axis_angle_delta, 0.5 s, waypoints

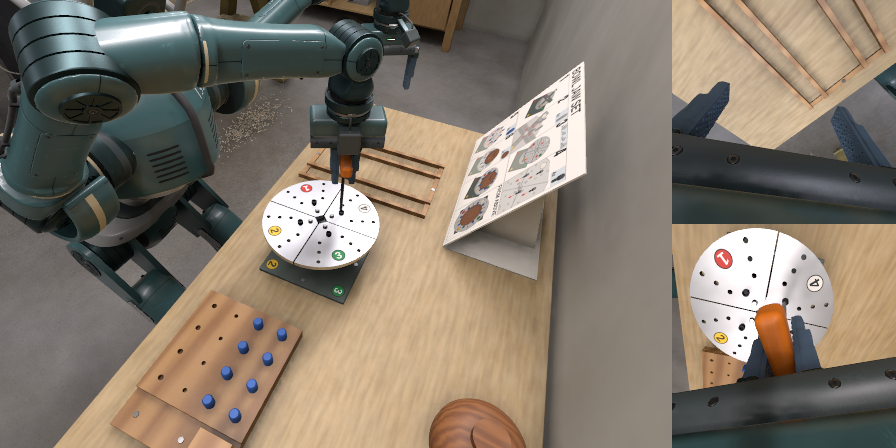R 425 28 199, 0 0 -100, 89 46 0, 17. L 380 349 203, 0 1 -100, -84 -54 -1, 106. Base. Camera 592 -429 617, -24 62 -75, 91 41 5

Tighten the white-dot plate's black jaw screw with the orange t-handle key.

right position: 0.0 -0.1 -0.1; rotation: 0.00 0.00 1.00 61.9; gripper: 0.0
left position: 0.0 0.0 0.0
